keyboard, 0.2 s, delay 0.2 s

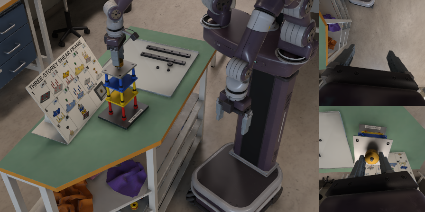R -190 956 1427, 0 100 0, -27 0 -96, 41. L 228 956 1031, 0 100 0, 71 0 -70, 94. Base. Camera 2031, -1 65 76, 100 2 0

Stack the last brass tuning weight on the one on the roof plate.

R> r1 z25
